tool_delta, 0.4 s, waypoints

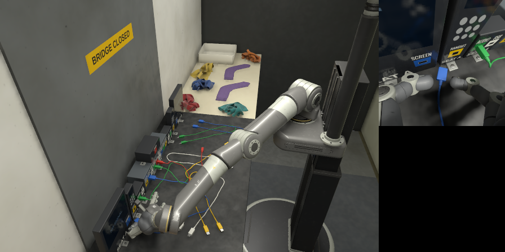R -242 1011 756, -54 67 50, 60 -10 79, 28, tips 0 -27 158, 30 125 157, 0 24 160, -30 122 159. Camera 1047, -2 58 82, 100 3 0

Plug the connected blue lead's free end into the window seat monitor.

R501500504506500495499t500500501i500500500m500500500r500503497
